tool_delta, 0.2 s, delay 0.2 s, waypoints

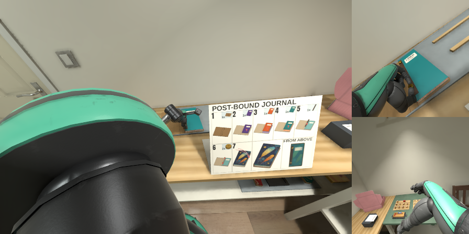R 513 -36 -268, 34 60 73, 94 -24 -24, 96, tips 15 -12 123, 21 106 124, 4 106 125, -13 107 122, -28 104 102. L 16 495 494, 15 99 4, -7 5 -100, 3, tips 18 -33 107, 19 -58 109, 6 -44 67, -10 -41 60, -21 -40 54. Base. Head 58 38. Camera 533, -5 65 76, 100 8 0

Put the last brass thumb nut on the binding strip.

R501500500500500500500 L499500505500500500497t500498498i501504498m500500500r500500500l500500499 B499500500 E499500
